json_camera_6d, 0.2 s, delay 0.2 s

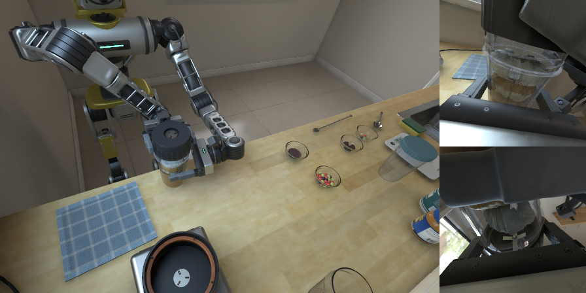R -126 -8 598, 40 50 -77, 92 -21 34, 105. L -149 55 672, -95 24 -20, -31 -73 61, 86. Camera 633, 12 -67 -74
{"right": {"position": [-0.126, -0.008, 0.598], "rotation": [-0.006, 0.838, 0.546, 0.916, -0.215, 0.340], "gripper": 0.105}, "left": {"position": [-0.149, 0.055, 0.672], "rotation": [-0.004, -0.640, -0.768, -0.310, -0.729, 0.610], "gripper": 0.086}}

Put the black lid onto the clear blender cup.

{"right": {"position": [-0.128, -0.001, 0.605], "rotation": [-0.005, 0.838, 0.546, 0.916, -0.215, 0.339], "gripper": 0.095}, "left": {"position": [-0.149, 0.055, 0.673], "rotation": [-0.005, -0.640, -0.768, -0.310, -0.730, 0.610], "gripper": 0.076}}
